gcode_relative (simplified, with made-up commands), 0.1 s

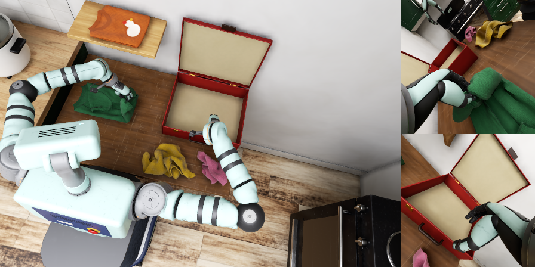R 426 -354 1043, -1 0 -100, 100 0 -1, 52, tips 12 7 105, 18 72 105, 3 72 105. L 529 67 901, 0 1 -100, 0 100 1, 0, tips 14 -35 103, 18 -48 105, 5 -47 105. Base. Camera -40 -299 2036, 40 -2 -92, 23 -97 12

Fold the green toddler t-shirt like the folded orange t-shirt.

T1 G91 G1 X0.0 Y0.0 Z0.0 A0.0 B0.0 C0.0 S52.8
T2 G91 G1 X-0.4 Y9.1 Z0.5 A0.7 B0.1 C0.0 S0.0
